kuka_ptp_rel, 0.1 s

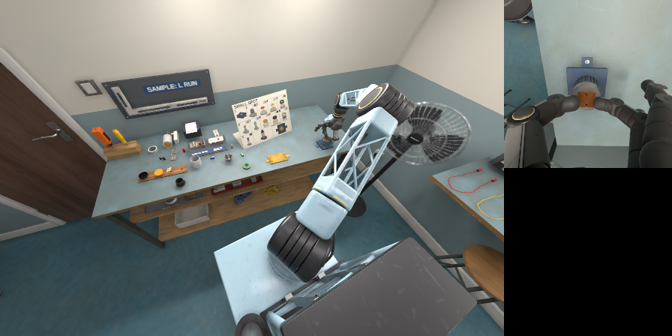R joints 67 62 28 65 -30 59 -27, 576 -685 67, 0 -1 -100, 99 -17 0, 20, tips 0 -25 157, 30 100 173, 0 19 160, -30 101 174. Torso joints 563. Base. Camera 8 170 857, 55 -27 -79, -43 -90 0

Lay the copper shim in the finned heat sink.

PTP_REL {A1 -0.02, A2 0.07, A3 -0.01, A4 -0.08, A5 0.00, A6 0.01, A7 -0.02}
GRIP(20.0)
SET_thumb({thumb_x 0.0, thumb_y -1.0, thumb_z 0.0})
SET_middle({middle_x 0.0, middle_y 1.5, middle_z 0.5})
